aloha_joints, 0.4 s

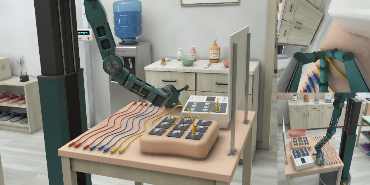R joints -22 7 51 105 -69 55, 356 326 16, 6 77 -63, -4 -63 -77, 4, tips 0 -7 148, 11 6 150, -10 6 150. Torso joints 795. Base. Camera 912 -1449 552, -39 89 -24, 92 39 -4
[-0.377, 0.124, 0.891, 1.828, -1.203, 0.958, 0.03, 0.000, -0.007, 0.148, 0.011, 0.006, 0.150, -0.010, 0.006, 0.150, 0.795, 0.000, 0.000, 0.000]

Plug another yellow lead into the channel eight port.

[-0.379, 0.068, 1.053, 1.779, -1.174, 1.077, 0.00, 0.000, -0.008, 0.148, 0.003, 0.002, 0.146, -0.003, 0.002, 0.146, 0.794, 0.000, 0.000, 0.000]
